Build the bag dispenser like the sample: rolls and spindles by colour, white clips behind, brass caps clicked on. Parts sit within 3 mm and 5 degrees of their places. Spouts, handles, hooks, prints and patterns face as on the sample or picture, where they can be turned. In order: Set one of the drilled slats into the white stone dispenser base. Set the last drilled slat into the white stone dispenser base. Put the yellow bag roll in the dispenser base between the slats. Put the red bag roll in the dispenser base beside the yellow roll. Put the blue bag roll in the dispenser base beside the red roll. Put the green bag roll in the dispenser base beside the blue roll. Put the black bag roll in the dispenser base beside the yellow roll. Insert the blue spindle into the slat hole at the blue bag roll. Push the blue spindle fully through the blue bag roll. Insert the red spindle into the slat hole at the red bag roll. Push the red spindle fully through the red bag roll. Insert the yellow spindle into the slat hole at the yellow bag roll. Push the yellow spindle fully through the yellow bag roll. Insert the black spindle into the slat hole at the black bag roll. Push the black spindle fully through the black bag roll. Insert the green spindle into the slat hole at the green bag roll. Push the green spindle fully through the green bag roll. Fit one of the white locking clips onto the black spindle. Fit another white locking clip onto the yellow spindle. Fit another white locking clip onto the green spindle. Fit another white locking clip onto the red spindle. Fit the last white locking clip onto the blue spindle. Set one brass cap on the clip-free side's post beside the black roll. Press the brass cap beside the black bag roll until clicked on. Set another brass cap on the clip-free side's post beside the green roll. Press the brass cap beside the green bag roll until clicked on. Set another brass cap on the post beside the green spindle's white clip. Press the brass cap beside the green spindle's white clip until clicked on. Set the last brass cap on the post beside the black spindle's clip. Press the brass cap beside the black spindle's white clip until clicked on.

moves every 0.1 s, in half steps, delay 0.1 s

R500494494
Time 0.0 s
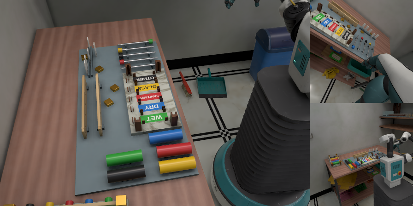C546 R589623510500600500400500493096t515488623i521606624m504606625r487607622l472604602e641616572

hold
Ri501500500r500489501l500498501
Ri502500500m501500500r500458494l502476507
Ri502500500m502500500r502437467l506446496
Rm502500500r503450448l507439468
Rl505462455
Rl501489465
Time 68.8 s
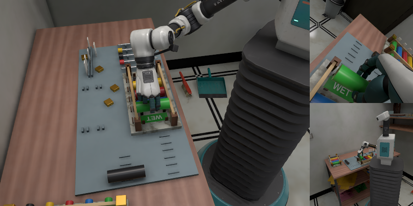C546 R499668416499600506517506402034t515522625i524571626m506571625r490542556l478542551e535634501

hold
hold
hold
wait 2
R500498497
hold
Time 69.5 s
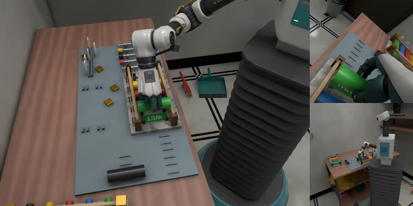C546 R499669416499600507517507402034t515522625i524571626m506571625r490542556l478542551e535633501

hold
hold
R503504497
R504514495501502498500
R503530497
R500542497
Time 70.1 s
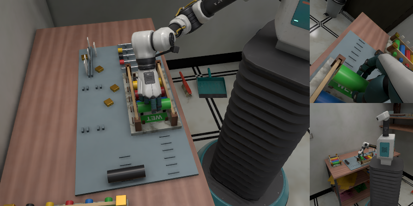C546 R499671416500600507517507402034t515522625i524571626m506571625r490542556l478542551e537636499

R501550498
R503548497
R503536500
R503522500
R501510498
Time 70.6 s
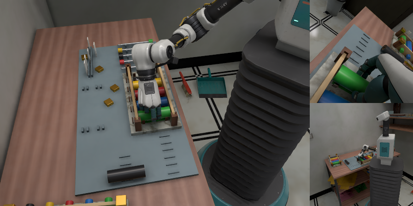C546 R499682416500600507517507402034t515522625i524571626m506571625r490542556l478542551e543642496

hold
hold
R501498498t501511498i499495499m500496499r500501500
R501494498t500504500i500498500m500499500
Rt500499500i500501500m500501500r500499500
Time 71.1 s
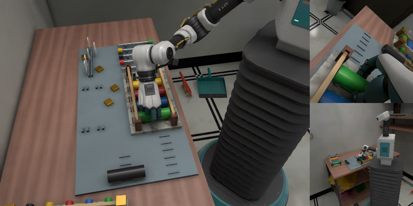C546 R499682416500600507517507402034t515522625i523571626m506571625r490543556l478542551e543642496

Rt500497500i500503500m500503500r500499500
R504496498t500495500i500505500m500505500
Rm500504500
Rt500498500m500502500r500499502l500499501
Rr500497503l501497503
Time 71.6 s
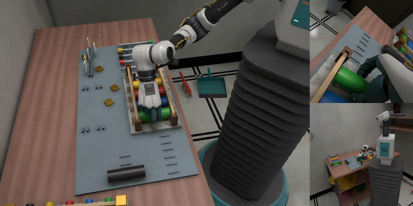C546 R499682415500600507517507402045t514516625i524576626m507576625r490542557l478541551e543642496

R501494498r500499506l501498505
R500476497t501501500
R498452490r500500503l500500502
R491432474497500500500r500500502l500500502
R484426454493500499500r500500502
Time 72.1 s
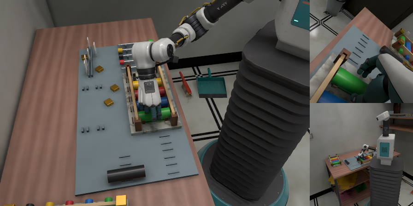C546 R499676414500600507516507402044t515517625i524576626m507576625r490540563l479539556e539640495

R475440431489500498500r500500502l500500502
R466464413486500498500r500500502l500500502
R463490399486500498500
R461506398486498498500l500500502
R464518401486498498500
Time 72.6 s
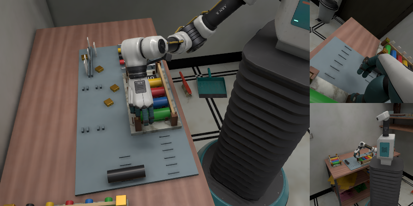C546 R489667392502600495517495402044t515517625i524576626m507576625r490540565l478539559e537644469

R464524403486500498500
R464526403484500500500
R463526405486500501500
R465526412486500501500
R470524421487502500500
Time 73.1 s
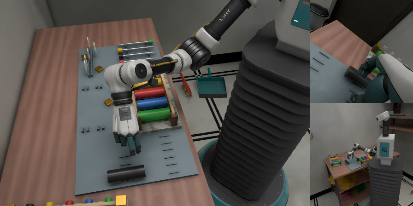C546 R481674369504599484518484403044t515517625i524576626m507576625r490540566l478539560e535638444

R477518441489502501500
R484510457
R491504479496500502500
hold
hold
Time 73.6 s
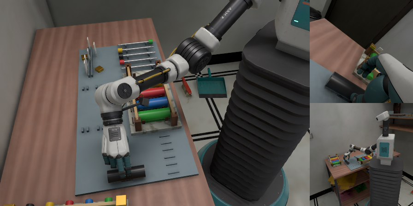C546 R476677357505597478517477404044t515517625i524576626m507576625r490540566l478539560e532630435

hold
hold
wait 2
R503496503
hold
hold
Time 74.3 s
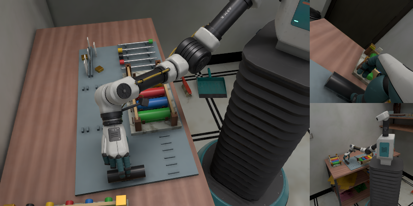C546 R476677358504597478517477404044t515517625i524576626m507576625r490540566l478539560e532631435

hold
R506508500
R507522501
R507538501
R504542501
R504532498
